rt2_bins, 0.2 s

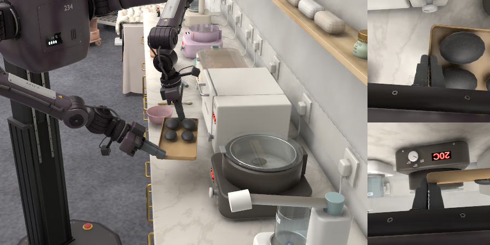R 611 -33 141, 69 51 -51, -60 80 -1, 2. L 494 200 141, 21 16 -97, 60 -80 0, 2. Camera 1432 -926 865, -57 69 -45, 77 64 1

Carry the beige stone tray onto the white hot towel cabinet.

0 117 148 154 128 130 131 254 114 146 154 128 128 131 255
